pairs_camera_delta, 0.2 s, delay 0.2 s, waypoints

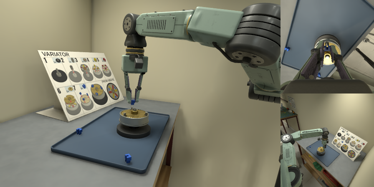R -27 13 647, -6 97 22, 98 1 22, 16. Base. Camera 273, 5 -97 -22

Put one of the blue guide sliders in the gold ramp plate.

position x=-2 y=+4 z=+0 rotation rx=+0.1 ry=-2.0 rz=-0.3 grip=-6 | base forward=+0 left=+0 turn_left=+0.0
